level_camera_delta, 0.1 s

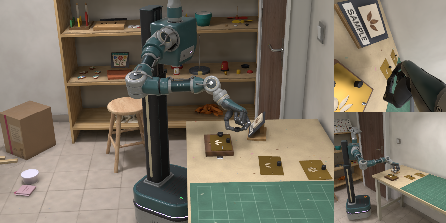R 256 866 1753, -5 82 -57, 99 -1 -10, 11, tips 18 29 107, 18 63 108, 7 45 62, -10 43 56, -22 41 51. Base. Camera 960, -1 40 92, 100 4 0

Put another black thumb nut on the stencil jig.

R451524486497488501489t501506497i501492497m500499501r500500500l500500500 B500500500
